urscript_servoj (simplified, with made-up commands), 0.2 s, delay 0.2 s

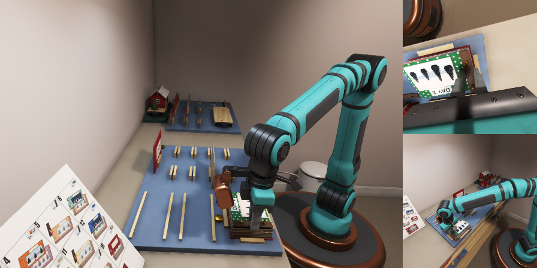R joints 53 8 100 0 72 42, 458 -534 70, 0 -1 -100, 100 -8 0, 19. Base. Camera 969 -741 532, -92 10 -38, 9 99 5
servoj([0.9305, 0.1364, 1.7479, -0.0027, 1.2493, 0.7255])
rq_move(211)
set_base([0.000, 0.000, 0.0000])

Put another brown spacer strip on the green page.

servoj([0.9311, 0.1378, 1.7545, -0.0026, 1.2409, 0.7249])
rq_move(222)
set_base([0.000, 0.000, 0.0003])
